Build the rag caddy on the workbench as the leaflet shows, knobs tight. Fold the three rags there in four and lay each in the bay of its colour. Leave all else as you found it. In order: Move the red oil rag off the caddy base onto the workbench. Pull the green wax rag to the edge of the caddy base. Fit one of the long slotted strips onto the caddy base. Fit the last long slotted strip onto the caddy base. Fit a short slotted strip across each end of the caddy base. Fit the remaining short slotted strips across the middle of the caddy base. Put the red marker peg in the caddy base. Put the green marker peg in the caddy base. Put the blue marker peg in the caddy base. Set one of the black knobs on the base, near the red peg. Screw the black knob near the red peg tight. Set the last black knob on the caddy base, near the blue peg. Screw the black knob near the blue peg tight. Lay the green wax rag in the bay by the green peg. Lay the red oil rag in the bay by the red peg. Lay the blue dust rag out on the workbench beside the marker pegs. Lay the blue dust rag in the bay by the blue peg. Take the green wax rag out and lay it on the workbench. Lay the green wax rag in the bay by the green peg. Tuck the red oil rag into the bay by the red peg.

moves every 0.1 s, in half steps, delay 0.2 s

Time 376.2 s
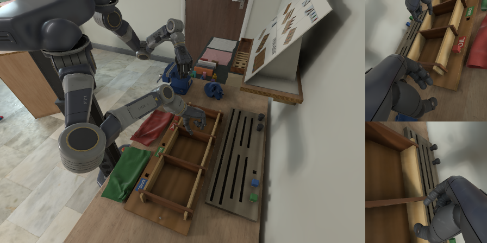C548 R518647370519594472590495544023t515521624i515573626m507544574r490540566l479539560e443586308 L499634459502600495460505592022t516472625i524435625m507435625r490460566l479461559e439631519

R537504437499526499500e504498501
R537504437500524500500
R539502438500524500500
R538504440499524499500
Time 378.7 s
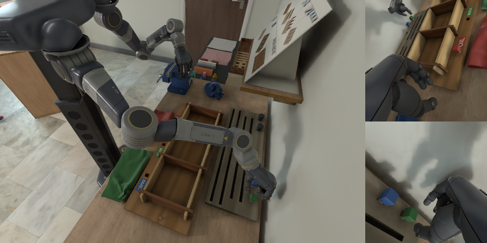C548 R568660311493594466594495466023t515521624i515573626m507544574r490540566l479539560e471592328 L499634459502600495460505592022t516472625i524435625m507435625r490460566l479461559e439631519

R499534501t500504500i500494499m500500499r500500499l500500499
R499530501t500501501i500499500m499500500r499500500l501500500
R497516500
R496504502t500499500m500500501
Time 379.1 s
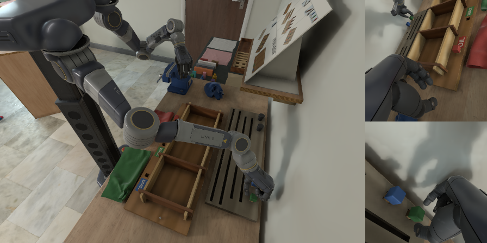C548 R568666311492594467594495466020t515522624i515570625m507544574r490540566l479539559e472595331 L499634459502600495460505592022t516472625i524435625m507435625r490460566l479461559e439631519

hold
Rr501500500
Rt500505500i500495500
Rt500509500i500491500
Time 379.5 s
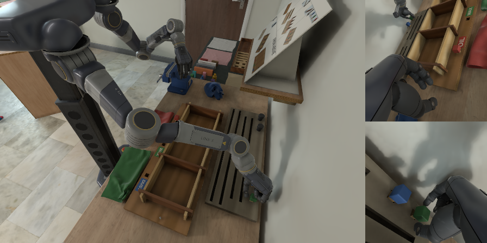C548 R568667311493594466594495466021t515522624i515572626m506544574r490540566l479539560e472596331 L499634459502600495460505592022t516472625i524435625m507435625r490460566l479461559e439631519

Rt500506499i500494499m500500499r500500499l500500499
Rt500502500i500496500m499500500r499500500l499500500
Rt500503500i500495500
hold
